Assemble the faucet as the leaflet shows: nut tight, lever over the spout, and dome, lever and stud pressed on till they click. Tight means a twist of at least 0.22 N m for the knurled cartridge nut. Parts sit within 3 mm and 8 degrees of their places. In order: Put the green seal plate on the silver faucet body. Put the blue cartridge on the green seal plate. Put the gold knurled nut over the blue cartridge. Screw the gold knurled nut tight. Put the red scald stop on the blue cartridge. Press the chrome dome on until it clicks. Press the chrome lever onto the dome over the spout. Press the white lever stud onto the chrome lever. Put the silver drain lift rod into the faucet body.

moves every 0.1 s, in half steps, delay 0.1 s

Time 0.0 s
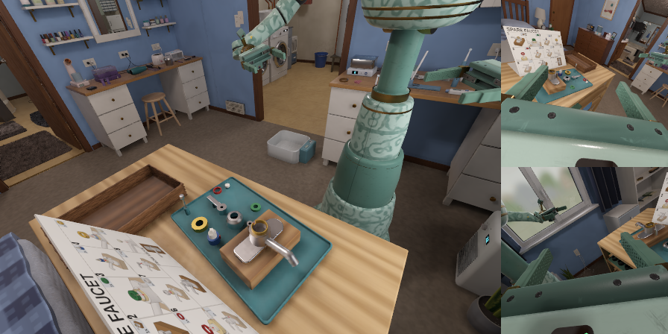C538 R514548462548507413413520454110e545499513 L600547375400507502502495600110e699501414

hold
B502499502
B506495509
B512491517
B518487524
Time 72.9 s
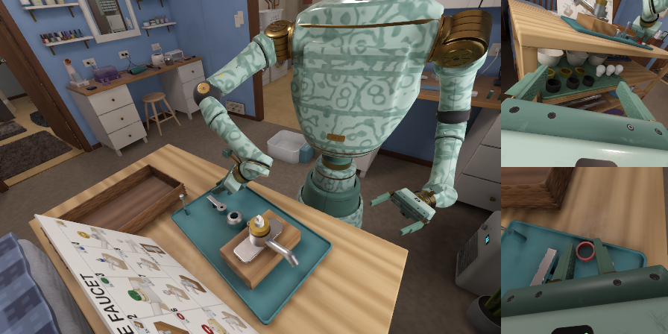C538 R457636402426562525532500595029e459562434 L594647367406507467467495594110e670595434

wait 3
R500480500
R503456498500498500500
R509438483500490497500
R517428467502478493500
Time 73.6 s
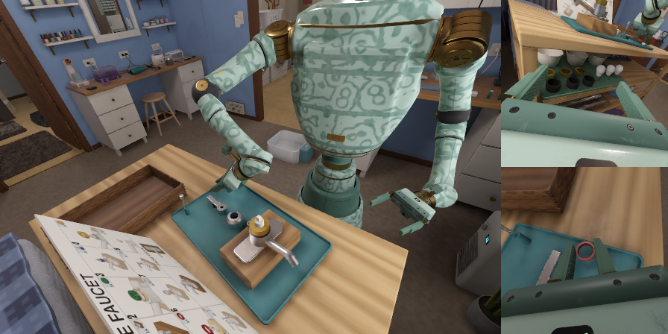C538 R457632401426562524531500595030e458559434 L594647367406507467467495594110e670595434

R530434447502466489500
R539448430502454486500
R545458420500448487500
R546462419499446488500
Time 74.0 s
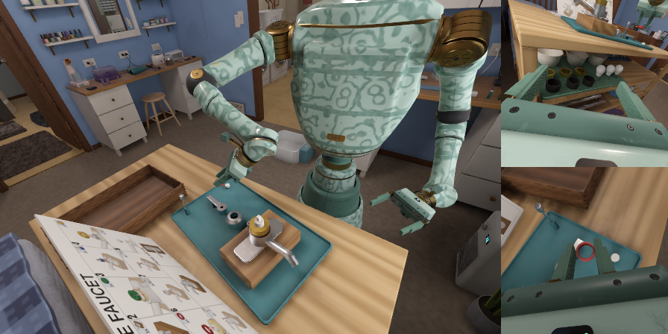C538 R463618390427568506506497600030e456552433 L594647367406507467467495594110e670595434

R548464418498444491500
R548464418498442494500
R548464418496442498500
R549462420494442499500
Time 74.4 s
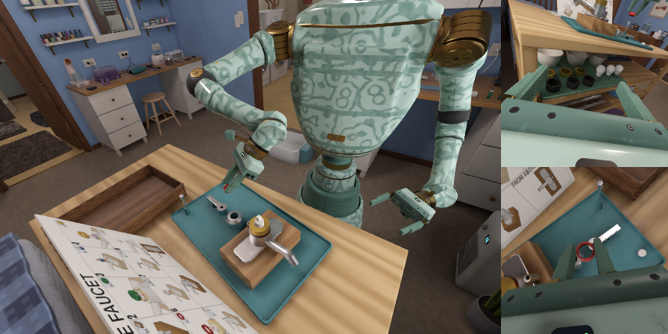C538 R474610372436573477464498593030e457551431 L594647367406507467467495594110e670595434

R552460420493442500500
R552460420491444504500
R549460420489444508500
R549462422489446508500
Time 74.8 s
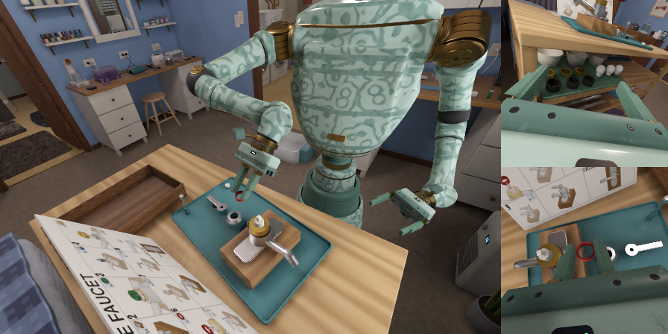C538 R485601354451571449429501570030e458549428 L594647367406507467467495594110e670595434

R546476432489452508500
R537494446489462508500
R521514469492476506500
R509526488
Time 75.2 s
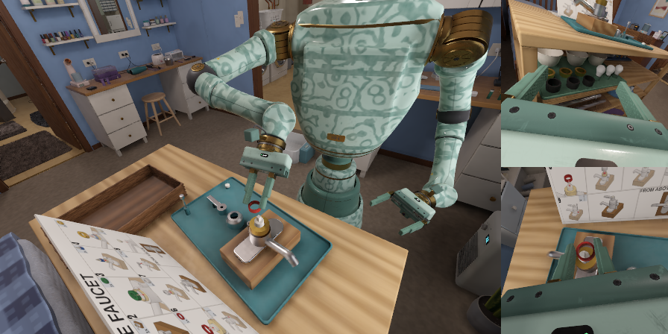C538 R494596339467563430409499542030e460547425 L594647367406507467467495594110e670595434

R502520499
hold
hold
hold
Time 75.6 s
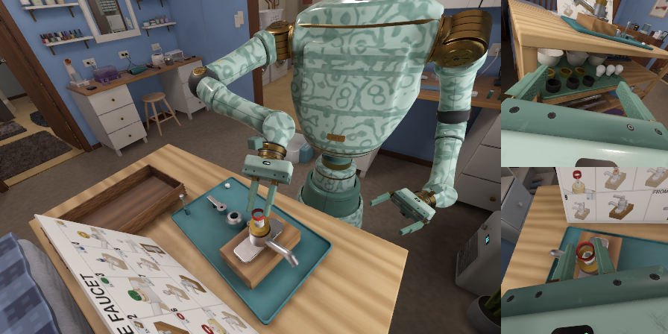C538 R495600337470562428407499538029e460550425 L594647367406507467467495594110e670595434

hold
R501500504499500498500
R502502506
R500506503
R500508500
R500510500
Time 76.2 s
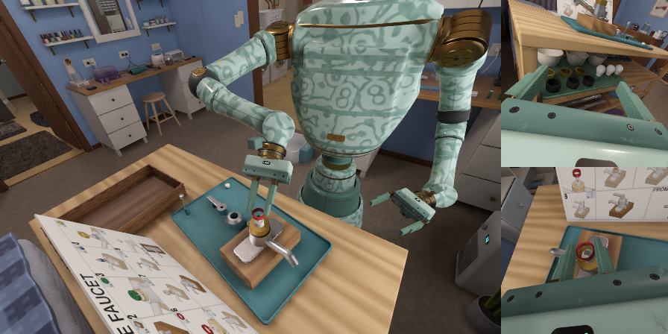C538 R495601338470562427407500538029e460550426 L594647367406507467467495594110e670595434

R500510500
R500510500
R501510502
R501508502
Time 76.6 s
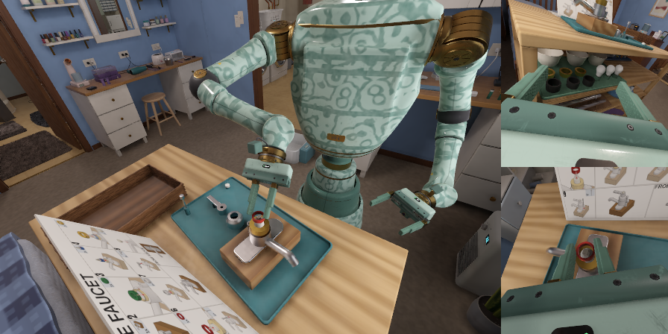C538 R495603338470562427407500538029e461551426 L594647367406507467467495594110e670595434

R500508500
R500508500
R500508500
R500508500
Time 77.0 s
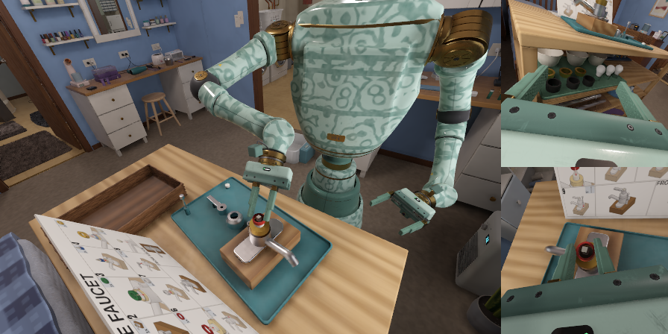C538 R495605338470562427407500538029e461553426 L594647367406507467467495594110e670595434

R500508500
R501510502
R500510503
R498508501
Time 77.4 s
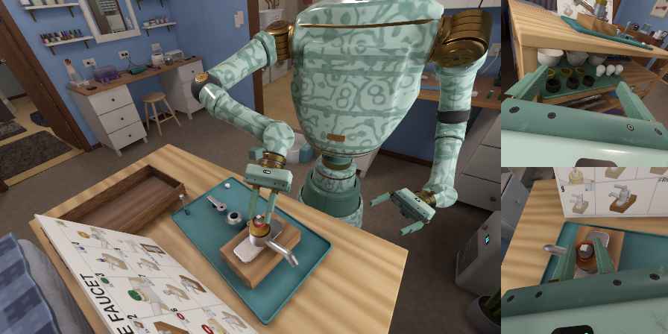C538 R495607338470562427407500538029e461554426 L594647367406507467467495594110e670595434

R500506500
R500506500502500499500
R500500500502500499500
hold
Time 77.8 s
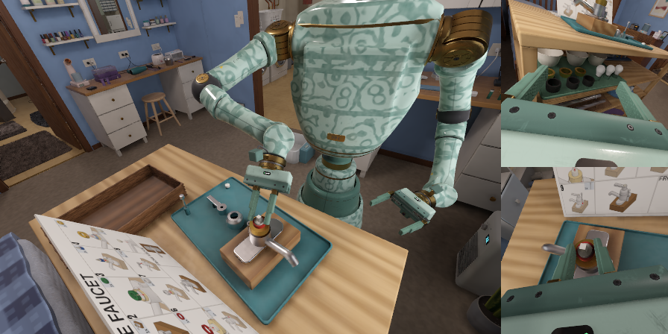C538 R495608338470562427407500538030e462554426 L594647367406507467467495594110e670595434

hold
hold
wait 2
R501498502500500500513
hold
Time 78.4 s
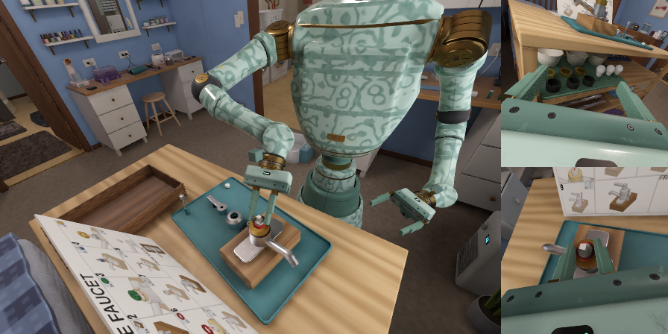C538 R495608338470562428407500538030e461554426 L594647367406507467467495594110e670595434

hold
R500500500
R501494504
R502478516500498500500
R497472532502494499507
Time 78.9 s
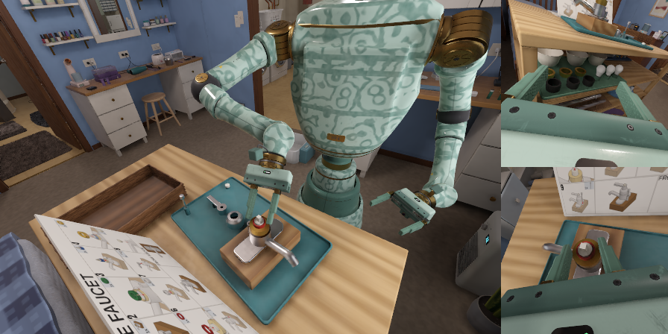C538 R495607339470562427407500538043e461554426 L594647367406507467467495594110e670595434

R481484555504484499500
R462502569504476499509
R449522574504472499500
R446534571506470501507
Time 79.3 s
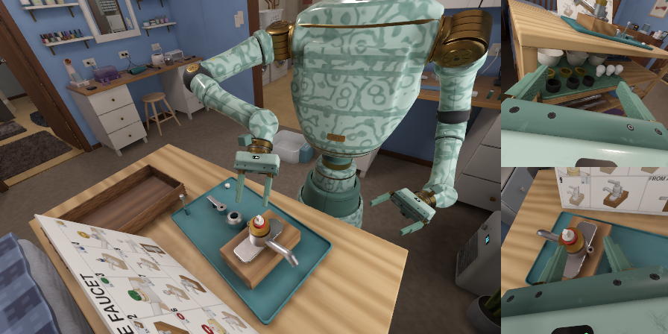C538 R490605351481564426403500525059e453549438 L594647367406507468467495594110e670595434

R448540567506470501500
R454544555503474500504
R464554535502480499500
R478558517502488499500
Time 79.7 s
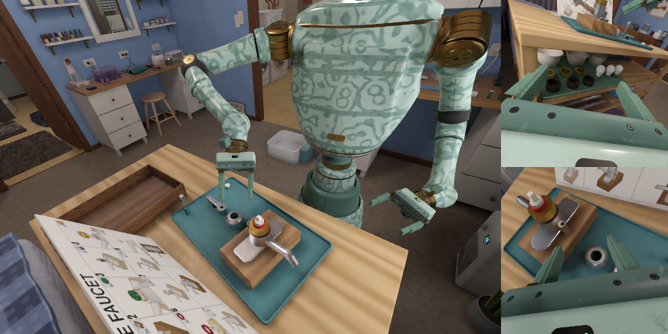C538 R479615365496566425400499504070e447546459 L594647367406507467467495594110e670595434

R491550502500494500500
R498534494
R499516496
hold
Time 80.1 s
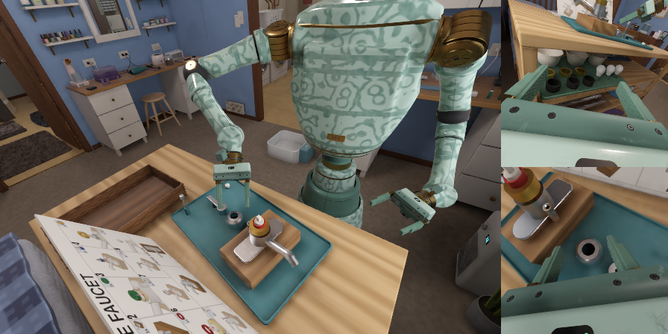C538 R477624365499567425400499500070e448550461 L594647367406507467467495594110e670595434

hold
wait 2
R500512497
R498528494
R498536491502500499500
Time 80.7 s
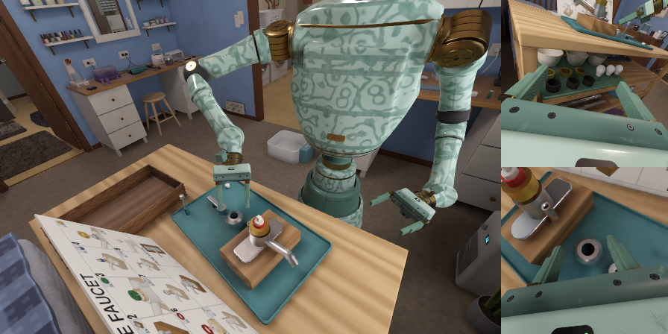C538 R477626365499567425400499500070e448551460 L594647367406507467467495594110e670595434

R498536491
R500532493
R499528496500502500500
R498514497
